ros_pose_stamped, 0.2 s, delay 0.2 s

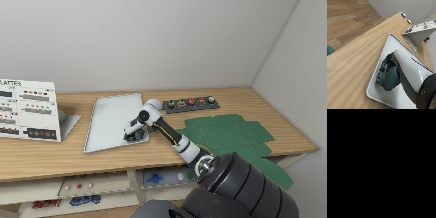R 438 -253 9, -1 0 -100, 54 84 0, 4, tips 18 32 106, 18 59 108, 7 43 68, -10 40 61, -21 40 55. Base. Head -46 40. Camera 70 -66 586, 50 -55 -67, -72 -69 3
pose: {position: {x: 0.4381, y: -0.2535, z: 0.0095}, orientation: {x: -0.279, y: -0.960, z: 0.000, w: 0.003}}
gripper: {position: 0.0042}
thumb: {thumb_x: 0.0182, thumb_y: 0.0322, thumb_z: 0.1062}
index: {index_x: 0.0181, index_y: 0.0595, index_z: 0.1081}
middle: {middle_x: 0.0068, middle_y: 0.0433, middle_z: 0.0684}
ring: {ring_x: -0.0096, ring_y: 0.0404, ring_z: 0.0610}
little: {little_x: -0.0207, little_y: 0.0404, little_z: 0.0550}
base: {forward: 0.0000, left: 0.0000, turn_left: 0.000}
head: {pan: -0.809, tilt: 0.701}

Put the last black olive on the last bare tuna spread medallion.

pose: {position: {x: 0.4523, y: -0.3077, z: 0.0733}, orientation: {x: -0.352, y: -0.936, z: 0.005, w: 0.003}}
gripper: {position: 0.0000}
thumb: {thumb_x: 0.0184, thumb_y: 0.0356, thumb_z: 0.1040}
index: {index_x: 0.0193, index_y: 0.0531, index_z: 0.1053}
middle: {middle_x: 0.0068, middle_y: 0.0434, middle_z: 0.0640}
ring: {ring_x: -0.0096, ring_y: 0.0409, ring_z: 0.0574}
little: {little_x: -0.0207, little_y: 0.0404, little_z: 0.0527}
base: {forward: -0.0001, left: -0.0001, turn_left: 0.000}
